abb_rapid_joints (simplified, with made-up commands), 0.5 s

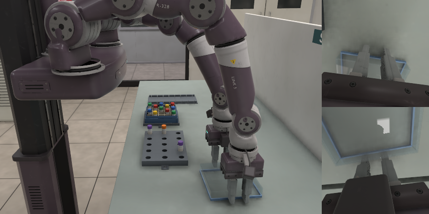R joints 13 67 18 79 -1 16 -107, 468 -283 21, 0 0 -100, 100 8 0, 27. L joints -38 82 4 60 -1 35 -46, 454 -114 24, -1 2 -100, 100 8 -1, 26. Torso joints 883. Base. Camera 271 -899 510, 0 94 -35, 100 0 -1
T_ROB_R: MoveAbsJ [12.8,67.3,17.7,79.0,-0.8,15.7,-106.5], v10, fine, tool0;
T_ROB_R: g_MoveTo 26.6;
T_ROB_L: MoveAbsJ [-37.9,82.4,3.7,59.9,-1.1,34.9,-46.5], v10, fine, tool0;
T_ROB_L: g_MoveTo 26.1;
Set_torso [883.1];
Set_base [0.0,0.0,0.0];

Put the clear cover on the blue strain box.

T_ROB_R: MoveAbsJ [10.2,53.6,18.8,89.8,0.8,17.8,-105.4], v150, fine, tool0;
T_ROB_R: g_MoveTo 36.4;
T_ROB_L: MoveAbsJ [-37.0,67.1,6.7,73.4,-0.6,33.0,-48.0], v150, fine, tool0;
T_ROB_L: g_MoveTo 26.0;
Set_base [0.0,-0.1,0.0];
